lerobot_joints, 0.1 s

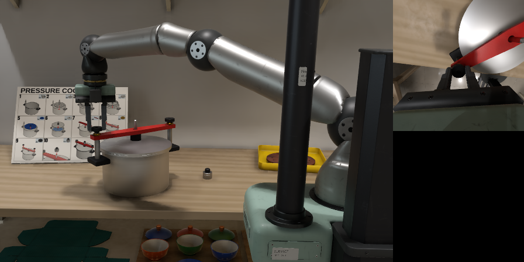R joints -60 63 3 34 -2 82 47, 396 625 214, 0 0 -100, 24 -97 0, 30. Torso joints 580. Base. Camera -830 323 498, 97 1 -23, 1 -100 2
{"j1.pos": -59.6, "j2.pos": 63.4, "j3.pos": 2.5, "j4.pos": 34.2, "j5.pos": -2.2, "j6.pos": 82.3, "j7.pos": 47.2, "grip.pos": 27, "t1.pos": 580.3, "forward.pos": 0.0, "left.pos": 0.0, "turn_left.pos": 0.0}

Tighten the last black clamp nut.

{"j1.pos": -60.9, "j2.pos": 63.4, "j3.pos": -1.7, "j4.pos": 34.1, "j5.pos": 1.5, "j6.pos": 82.4, "j7.pos": 75.0, "grip.pos": 19, "t1.pos": 580.3, "forward.pos": -0.1, "left.pos": 0.0, "turn_left.pos": 0.0}
